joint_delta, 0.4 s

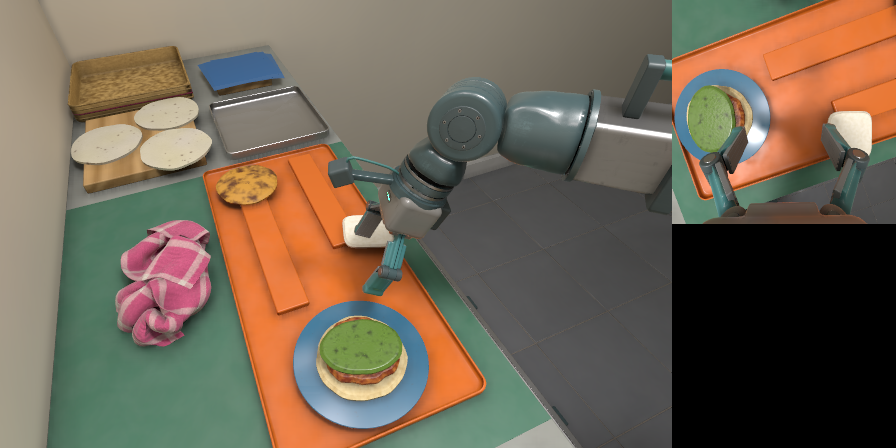R joints -43 88 52 48 13 -67 -31, 484 475 73, 12 40 -91, 95 -32 -1, 90. Torso joints 630. Camera 169 643 498, 66 -26 -71, -38 -92 -2

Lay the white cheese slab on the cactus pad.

R591496514515529483418500
